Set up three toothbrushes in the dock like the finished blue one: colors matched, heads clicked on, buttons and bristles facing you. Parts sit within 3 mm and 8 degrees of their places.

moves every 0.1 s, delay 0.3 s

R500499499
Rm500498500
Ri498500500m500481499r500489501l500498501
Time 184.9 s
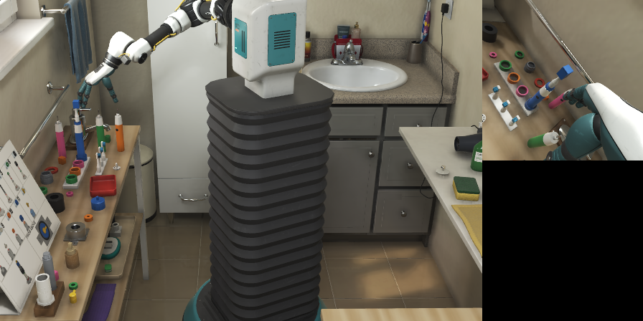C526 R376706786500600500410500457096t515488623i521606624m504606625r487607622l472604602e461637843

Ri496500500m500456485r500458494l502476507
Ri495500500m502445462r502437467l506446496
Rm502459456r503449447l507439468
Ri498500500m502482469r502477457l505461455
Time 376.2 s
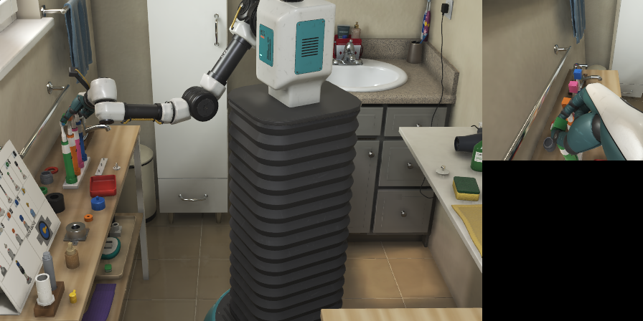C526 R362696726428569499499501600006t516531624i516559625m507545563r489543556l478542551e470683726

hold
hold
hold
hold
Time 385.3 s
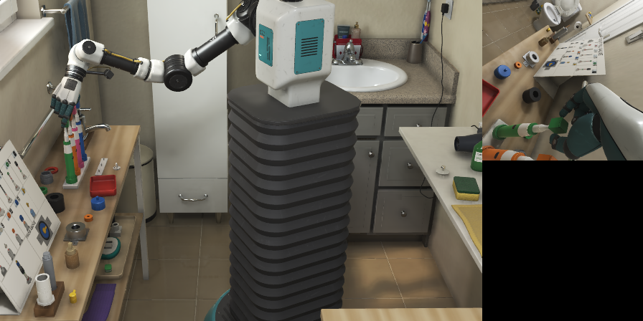C526 R362699726468595494503494400018t515524624i515570625m507543570r490541562l478540556e450670762

R549485501r500500502l501500501
R549487501
R542490500r500499501
R532492499
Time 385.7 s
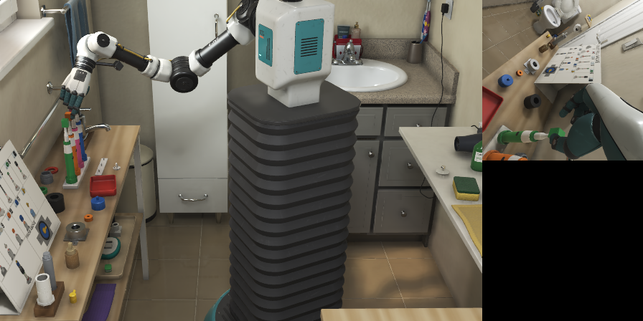C526 R375691727467594494503495400017t515524624i515569626m506543573r490541564l478540558e459676775

R518495498
hold
R501499499
hold
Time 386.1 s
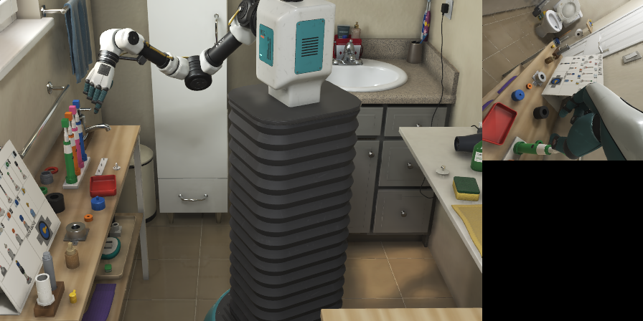C526 R391687727467594494503494400017t515524624i515569626m506543574r490540566l479540559e466677786

hold
hold
hold
hold
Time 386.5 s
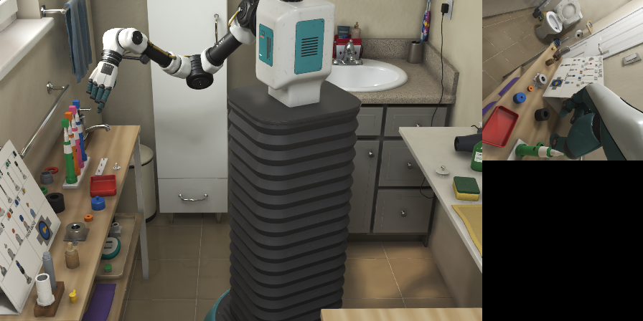C526 R391687727468594494503494400017t515524624i515569626m506543574r490540566l479540559e466677786

hold
hold
hold
hold
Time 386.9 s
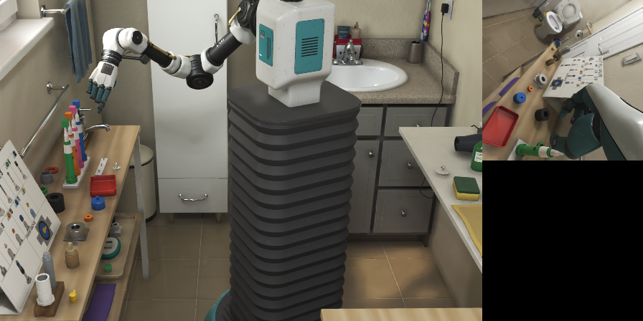C526 R391687727468595494503494400017t515524624i515569626m506543574r490540566l479540559e466677786

hold
hold
hold
hold
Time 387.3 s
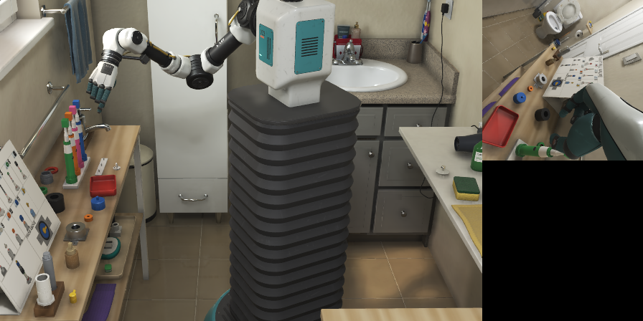C526 R391687727468595494503494400017t515524624i515569626m506543574r490540566l479540559e466677786

done
